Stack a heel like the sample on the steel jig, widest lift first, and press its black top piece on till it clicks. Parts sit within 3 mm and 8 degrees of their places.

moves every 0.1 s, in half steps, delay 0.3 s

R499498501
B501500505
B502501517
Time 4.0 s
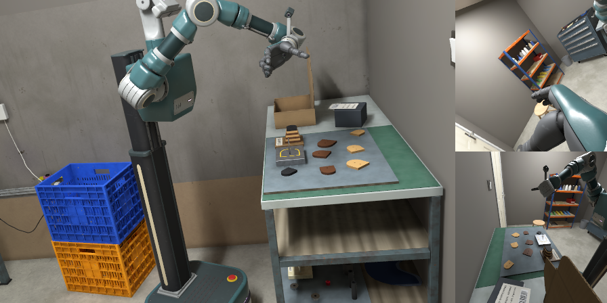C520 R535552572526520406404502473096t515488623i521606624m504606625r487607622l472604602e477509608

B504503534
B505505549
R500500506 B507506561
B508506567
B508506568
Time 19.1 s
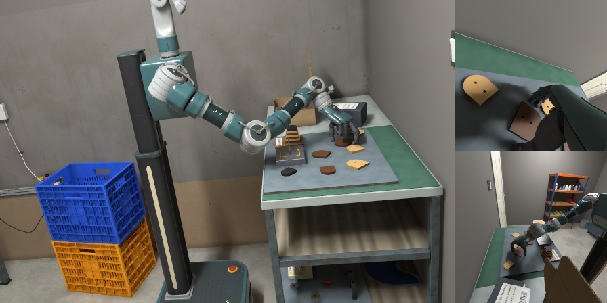C520 R586645635499600500574500432076t515502624i524592625m506592625r490540567l478539560e503618603

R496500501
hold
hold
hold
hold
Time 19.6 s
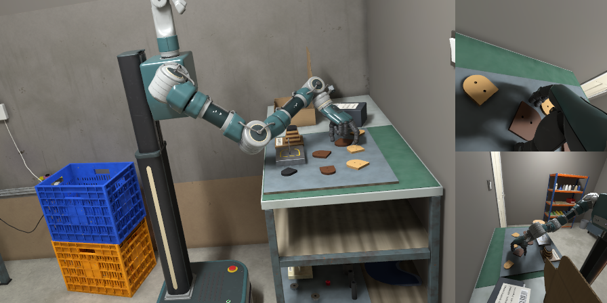C520 R586645635499600500574500432076t515502624i524592625m506593625r490540567l478539560e503618603

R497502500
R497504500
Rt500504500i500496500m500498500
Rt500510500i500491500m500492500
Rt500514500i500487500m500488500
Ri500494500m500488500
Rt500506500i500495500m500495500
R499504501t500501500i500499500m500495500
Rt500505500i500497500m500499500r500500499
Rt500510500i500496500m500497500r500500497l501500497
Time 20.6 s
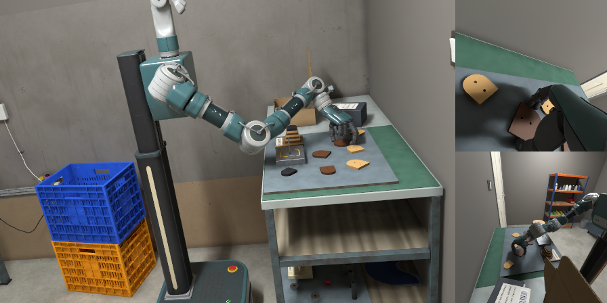C520 R586645635499600500574501433059t515508624i524581625m506583625r490540567l478539560e503618603

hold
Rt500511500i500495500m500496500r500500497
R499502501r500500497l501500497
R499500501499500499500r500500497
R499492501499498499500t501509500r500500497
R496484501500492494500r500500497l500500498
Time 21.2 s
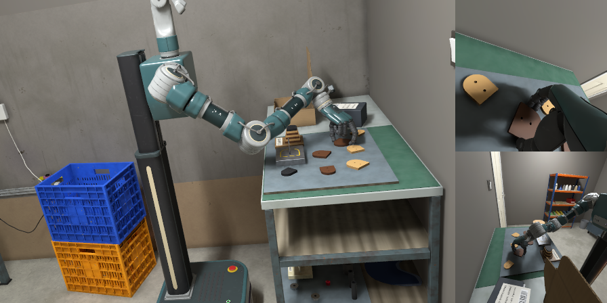C520 R586645635499600500574501432057t515509624i524580625m507581625r490540564l479539557e503618603

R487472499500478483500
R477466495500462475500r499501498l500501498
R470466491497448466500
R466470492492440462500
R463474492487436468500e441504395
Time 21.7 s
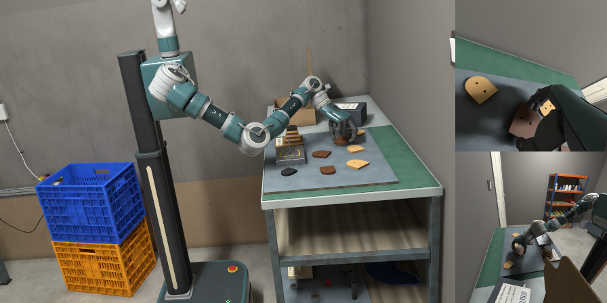C520 R585642635505600500579496439056t515510625i524580625m507581626r491540559l479539553e501620599

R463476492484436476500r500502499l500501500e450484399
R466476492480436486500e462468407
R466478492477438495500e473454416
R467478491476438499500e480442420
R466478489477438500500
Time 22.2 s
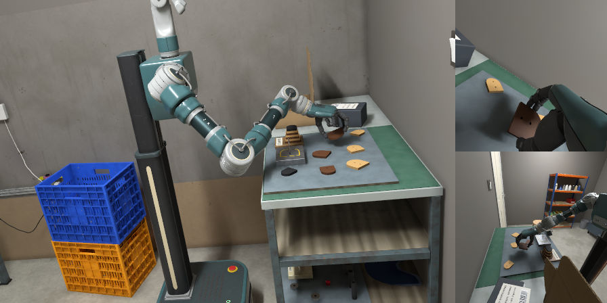C520 R578633632533594503594467490056t515510625i524580625m507581626r490541558l479541552e486623573

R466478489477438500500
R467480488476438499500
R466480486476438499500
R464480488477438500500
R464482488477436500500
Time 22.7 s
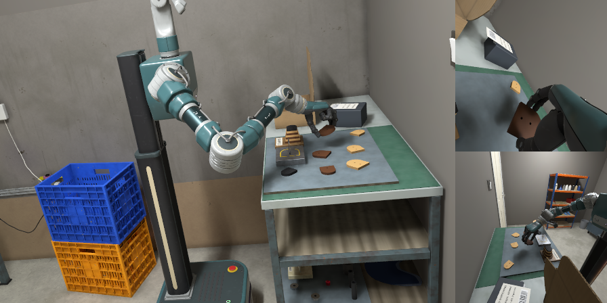C520 R568628629535594502581469550056t515510625i524580625m507581626r490542557l478541552e481608553

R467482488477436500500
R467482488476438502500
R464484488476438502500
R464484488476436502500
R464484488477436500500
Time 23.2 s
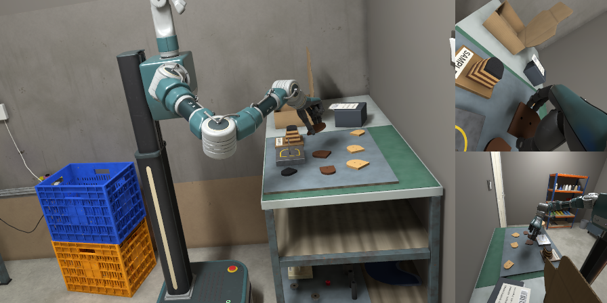C520 R559623625535594503537484592056t515510625i524580625m507581626r490542557l478541552e479592543

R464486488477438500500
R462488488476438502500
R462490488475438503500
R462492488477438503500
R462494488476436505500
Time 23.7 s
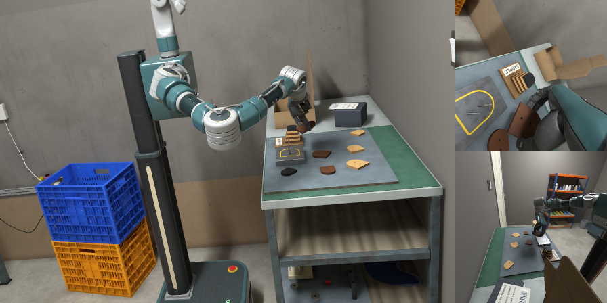C520 R549619621534594503479505598056t515510625i524580625m507581626r490542557l478541552e482587543

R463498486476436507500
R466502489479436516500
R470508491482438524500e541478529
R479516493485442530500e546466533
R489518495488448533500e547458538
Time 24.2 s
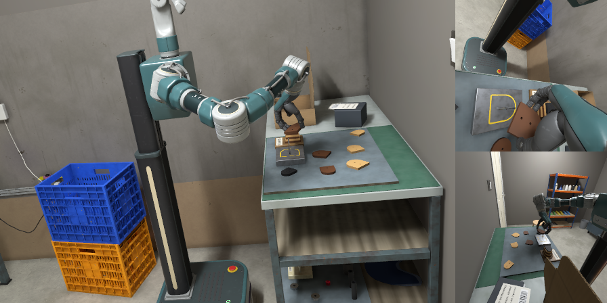C520 R538618617530595503427521566056t515510625i524580625m507581626r490542557l478541552e489584547

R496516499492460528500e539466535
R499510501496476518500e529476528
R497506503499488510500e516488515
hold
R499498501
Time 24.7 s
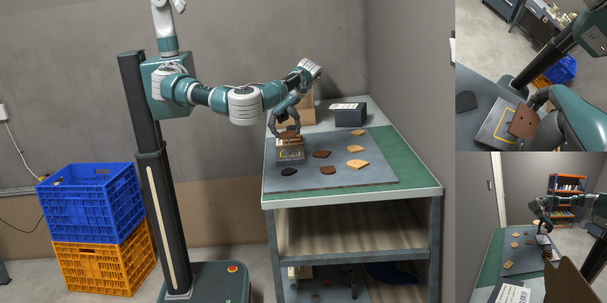C520 R533622615504600501402503519056t515510625i524580625m507581626r490542557l478541552e500576556

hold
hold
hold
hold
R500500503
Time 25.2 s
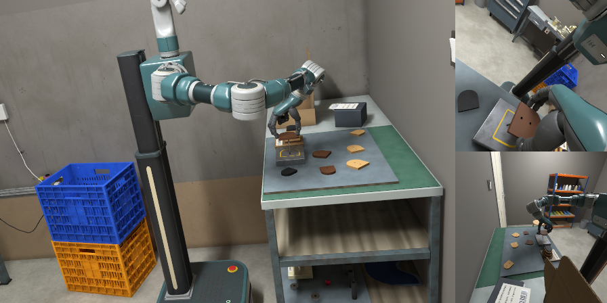C520 R533623615499600501401499514056t515510625i524580625m507581626r490542557l478541552e502574558

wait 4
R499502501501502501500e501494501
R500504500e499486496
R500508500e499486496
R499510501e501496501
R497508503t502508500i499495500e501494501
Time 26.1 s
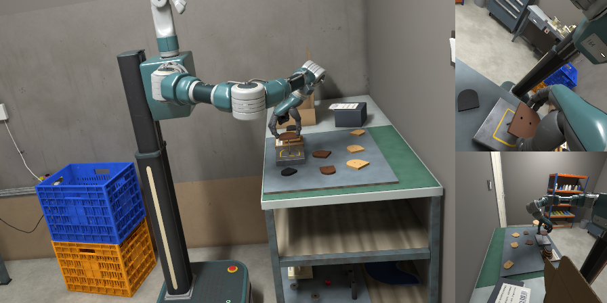C520 R533623615499600501401499514056t515510625i524580625m507581626r490542557l478541552e502574558

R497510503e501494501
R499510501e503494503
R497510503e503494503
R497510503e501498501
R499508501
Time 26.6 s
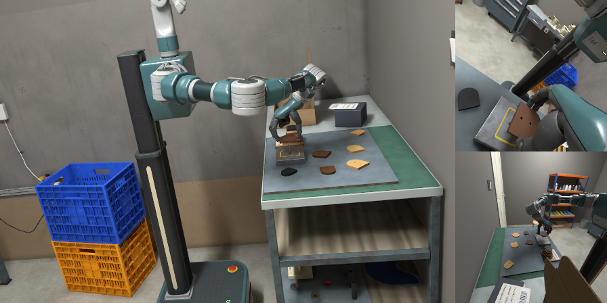C520 R533626615499600501401498515056t516509625i524580626m507581626r490542557l478541552e502571558

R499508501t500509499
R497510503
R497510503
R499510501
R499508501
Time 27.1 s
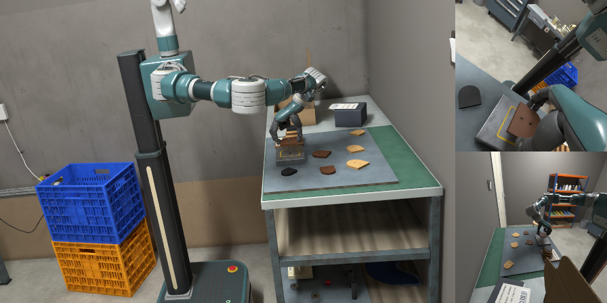C520 R533629615499600502401498515056t516509625i524580626m507580626r490542557l478541552e503571558

R497508503
R497508503t499508500m500497499
R499510501
R499510501
R499510501
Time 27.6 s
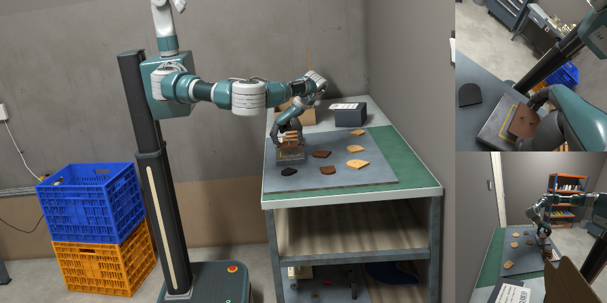C520 R533632615499600501401498515056t516509624i524580626m507581626r490542557l478541552e503572558

R497510503
R497510503
R499508501
R499508501
R497510503
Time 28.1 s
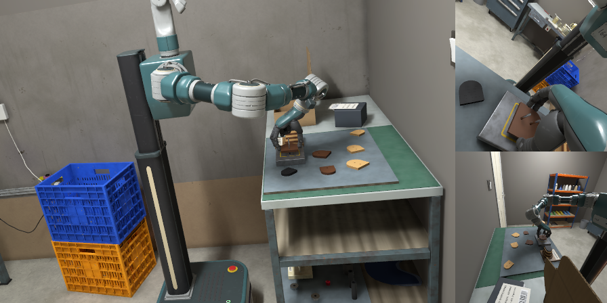C520 R533635615499600501401498515056t515509624i524580626m507581625r490542557l478541552e503574559

R499508501
R499504501
hold
hold
hold
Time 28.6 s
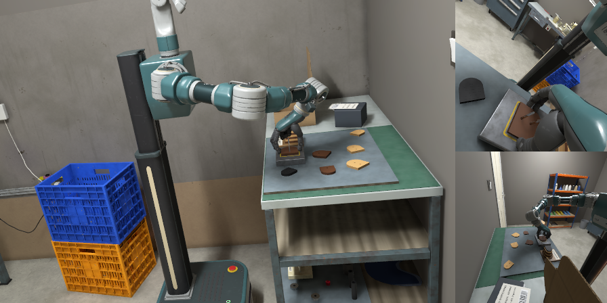C520 R533637615499600502401498515056t515509624i524580626m507581625r490542557l478541552e503575559

Rt500504500i500498500m500499500
Rt500499500i500501500m500501500
hold
Rt500498500i500502500m500502500
Rt500498500i500502500m500502500
Rt500497500i500504500m500504500
Rt500497500i500506500m500506500r500500502l500499502
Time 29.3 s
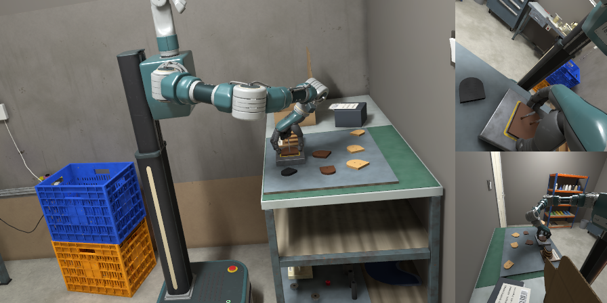C520 R533637615499600502401498515059t515508624i524581626m507582625r490542557l478541552e503575559

Rt500499500r500500504l500500503
Rr500498506l500498505
Rr500498505l500500503
R499490501
R499476501r500500502l500500502e501486499
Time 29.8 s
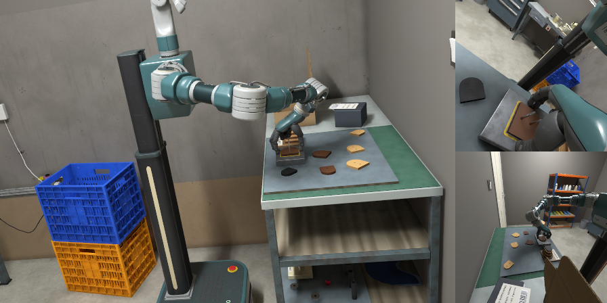C520 R533637615499600502401498515068t515505624i524587626m507588625r490542559l478541554e503575559

R497458503r500500502e501476496
R497444503e499472496
R500434500501508496500l501500501
R507434496500520489500l501499501
R517448486501534479500
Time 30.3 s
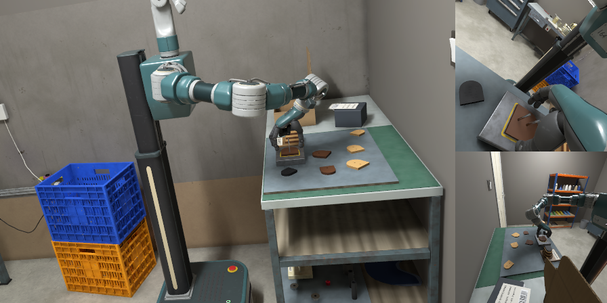C520 R533633615499600501401499515068t515505624i524588626m507589625r490540565l478540558e503572558

R535464475505550472500
R545482468508560469500e448490450
R549496464511564469500e444494451
R550504465514564474500
R553508465515564484500
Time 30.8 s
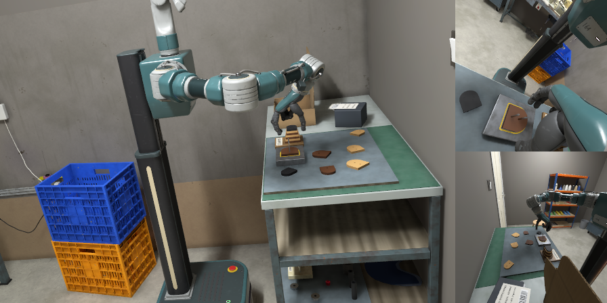C520 R538618611514599502409512539068t515505624i524588626m507589625r490540566l479539560e496566551

R553514465517564491500
R553516465520564494500
R552518467520562494500
R550522468518562496500e479512488
R550524468520562494500e480510489
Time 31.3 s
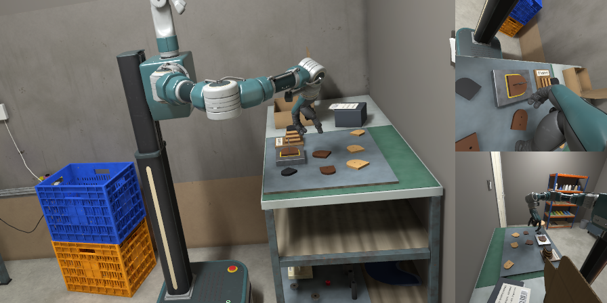C520 R554619601532595498452518586068t515505624i524588626m507589625r490540566l479539560e484567541

R550526468520562494500
R549530467521564495500
R549532470520564497500
R546534472520562505500
R546536475521562518500e523506514
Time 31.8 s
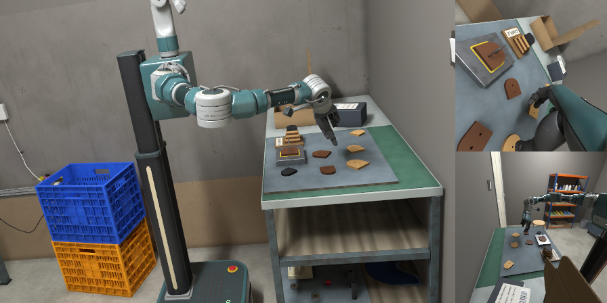C520 R568625591534594496509501600068t515505624i524588626m507589625r490540566l479539560e478571538

R541538478520560528500e536498521
R534536483516556532500e540496525
R523530491512546531500
R511520497507530524500
R503510500503516514500
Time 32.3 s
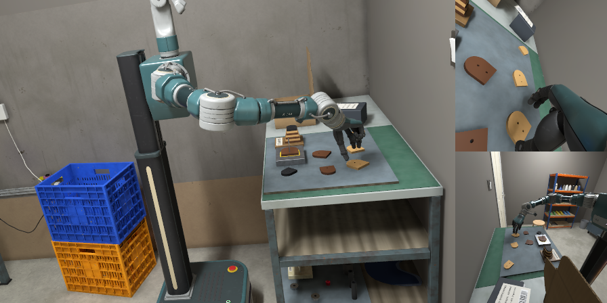C520 R581635582519598497564490576068t515505624i524588626m507589625r490540566l479539560e481573540

hold
hold
hold
hold
R500508503
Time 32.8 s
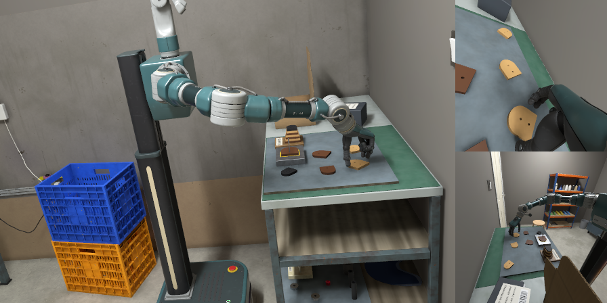C520 R584641581500600501582500557068t515505624i524588626m507589625r490540566l479539560e488573544

R501516504
R501516504
R500510503
hold
R497500503
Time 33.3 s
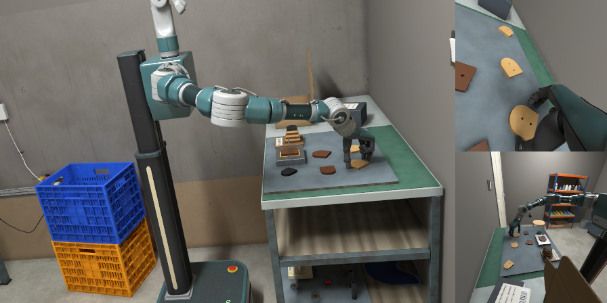C520 R584643581500600501582500557068t515505624i524588626m507589625r490540566l479539560e488574545

R497500503
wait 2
R497502503
hold
R497504503m499500500
Rt500503500i500499500m500497500
Rt500509500i500494500m500492500
Rt500512500i500490500m500488500
Ri500490500m500494500
Rt501505500i500496500m500495500
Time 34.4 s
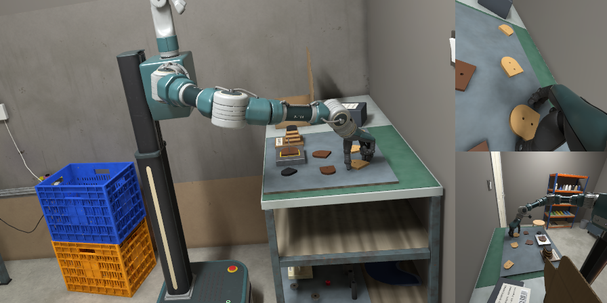C520 R584644581500600501582499557068t515505624i524588626m506588625r490540566l479539560e489575545

Rt501499500i500495500m500499500
Rt501503500i500498500m500497500
Rt501508500i499497499m500496499r500500497l500500498
Rt501510500i499497499m500496499l501500497
Ri500496499m500495499r500500497
R497502503i500497500r500500497l501501497
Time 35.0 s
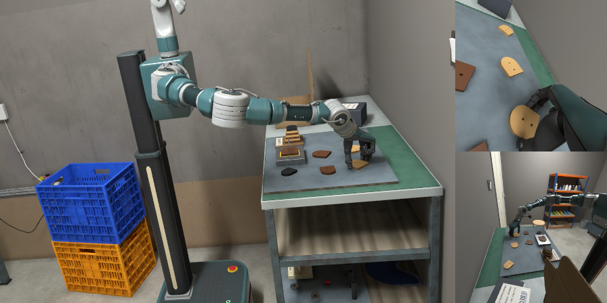C520 R585644581500600501582499557055t515509624i524580626m506579625r490540566l479539560e489575545

R497496503r500500497
R490478507500504494500r500500497l500500498
R479456513498510487500t500508499r500500497l500500498
R458444523498516479500
R441442535498520473500
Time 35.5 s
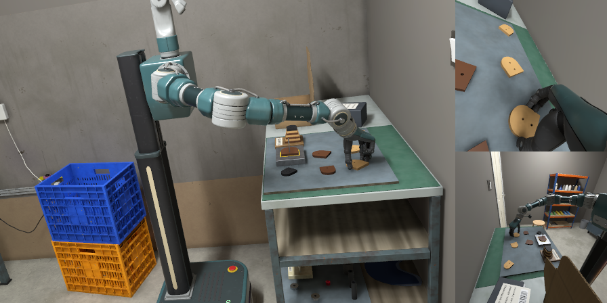C520 R584644581500600500582500557053t515511625i524579625m506578625r490540561l479540555e489575545

R433448543500522472500r500501499l500501499
R430454549502522475500
R429458551504524476500
R420458553507528482500r499501499l500501499e449528481
R410456558513532490500e466518489
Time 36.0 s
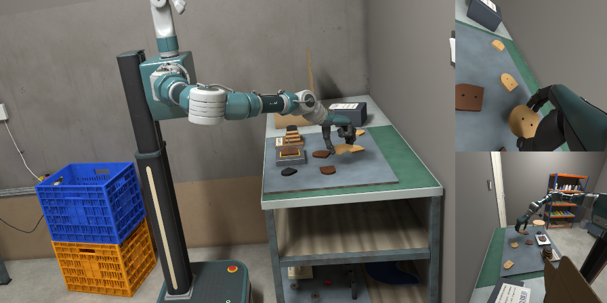C520 R572630589521598497589482542053t515511624i524579625m506578625r490541558l479540553e474568536

R406460562516534504500
R406470565514534520500
R416488561512532531500
R429508553508528535500
R450520537503522534500
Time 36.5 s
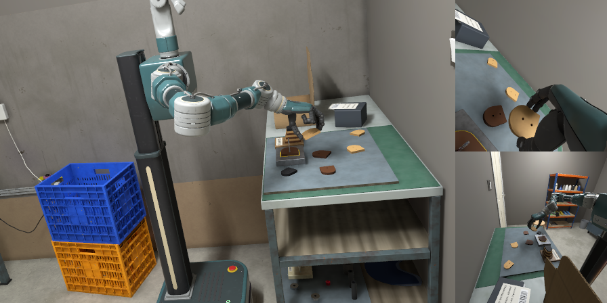C520 R549619604528596499595473513053t515511624i524579625m506578625r490542557l478541552e464572532

R473526519500516525500
R490520507499510516500
hold
R499500504500500503500
hold
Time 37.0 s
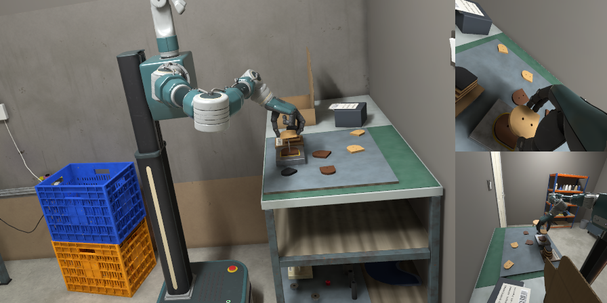C520 R534622613502600500600498491053t515511624i524579625m506578625r490542557l478541552e476573537

R499500504
R499502504500498500500
R499506504
R499510504501498499500
R499512504
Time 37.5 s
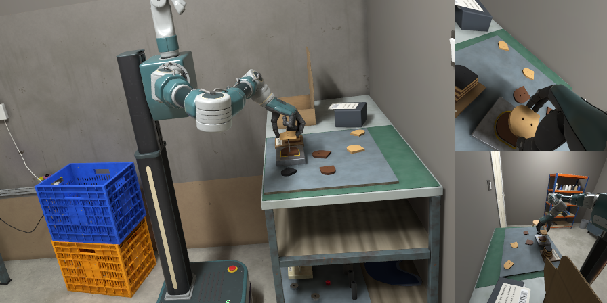C520 R534623613500600500600500490053t515511624i524579625m506578625r490542557l478541552e478573538

R499512501
R499510501
R497510503
R497510503
R499510504
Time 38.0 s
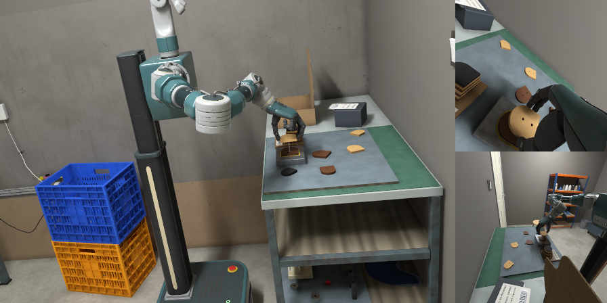C520 R534626614501600501600500491053t514511624i524579625m506578625r490542557l478541552e477575538

R499510504
R497510503
R499510501e499496501
R499510501
R499508504
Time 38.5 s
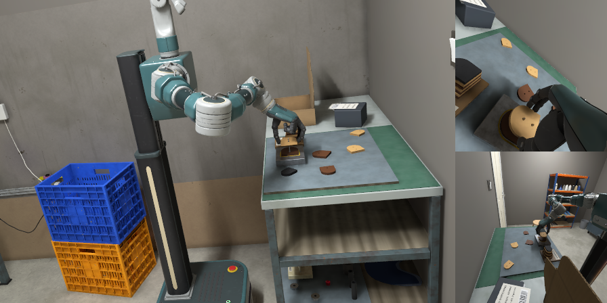C520 R534629614501600501600500491053t514511624i524579625m506578625r490542557l478541552e477576538

R497510503
R497510503
R499510501
R499510501
R497510503
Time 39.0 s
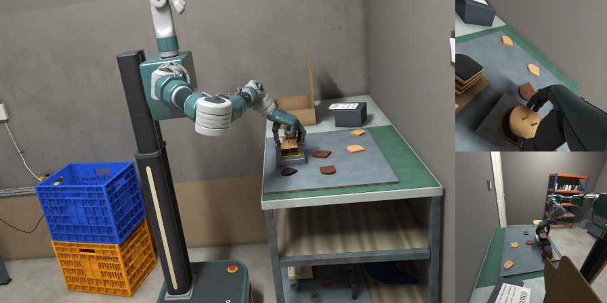C520 R534632614501600501600500491053t514511624i524579625m506578625r490542557l478541552e477576538

R497510503
R500510503
R499508504
R497508503
R497506503
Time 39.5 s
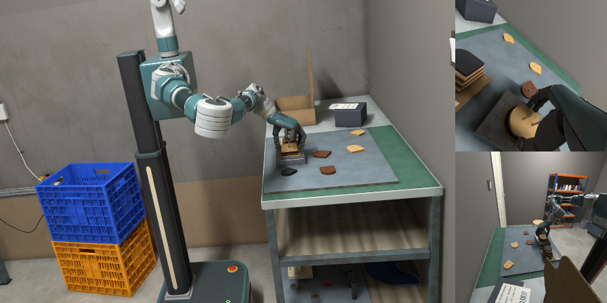C520 R534635614500600501600500491053t514511624i524579625m506578625r490542557l478541552e477578538

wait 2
Rt501506500i500498500r500501500
Rt501503500i500499500m500498500
Rt500499500i500501500m500501500r500499500
Rt500499500i500501500r500499500
Rt500498500i500502500m500502500
Rt500498500i500503500m500502500
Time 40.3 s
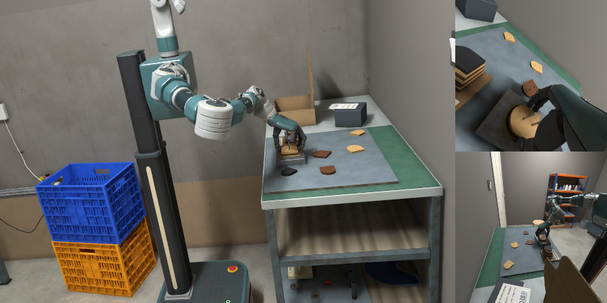C520 R534636614501600501600499491054t514510624i524579626m506579626r490542557l478541552e477579538

R499500501t500496500i500505500m500505500
Rt501497500i500505500m500506500r500499504l501498503
Rt501499500i500504500
Rl501498504
R499498501r500500502l500499505
R499488501r500500502
R499472501r500500502
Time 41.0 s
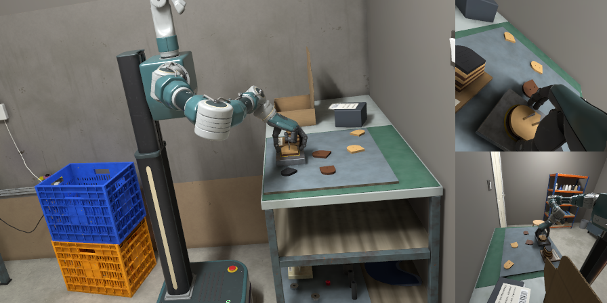C520 R534636614501600501600500492065t514506624i524586626m506586625r490540560l479540554e477579538

R497452503r500500502
R499436504499496499500r500500502
R514440503497486489500r500500502
R534456502497472477500
R550484501497458469500r500500501
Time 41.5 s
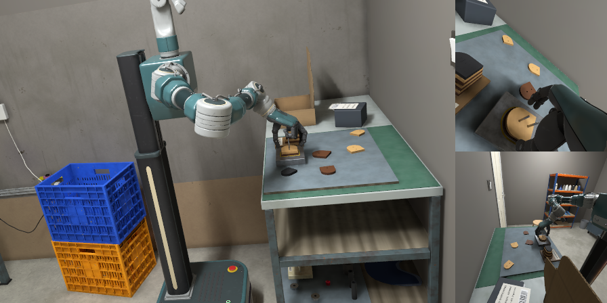C520 R534631614501600501600499491065t515506624i524587626m506586625r490540564l478539559e477576538

R557512499492448465500t500501500e459506482
R558530501488442469500e472506489
R557540502484440479500e491502497
R550544501484444493500e513486504
R542544502486448509500e538464515
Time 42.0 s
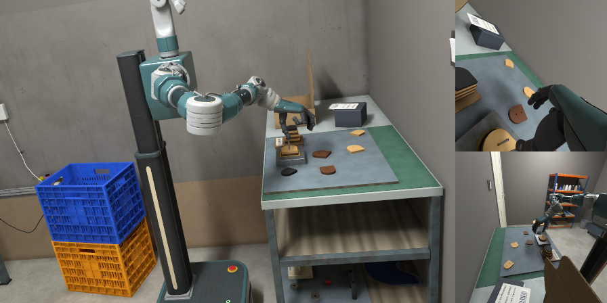C520 R545623613522598501595479522065t515507624i524587626m506586625r490540566l479539559e471574535

R537540502488454519500
R528532500492462523500
R521530498495468526500e544494526
R514526500495470526500e536526524
R506524503496474524500e531528522
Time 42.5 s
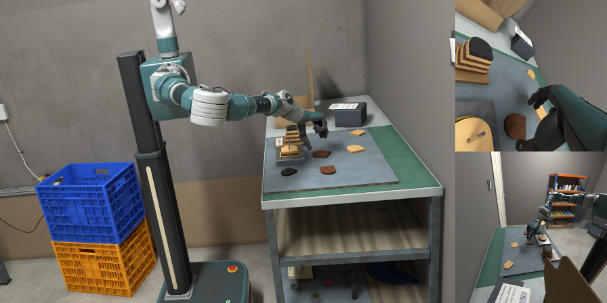C520 R559634613522597501572483568064t515507624i524587626m506587625r490540566l479539559e477568537

R501516504499482518500e524516518
Re513508510
R497500503500498503500
hold
hold
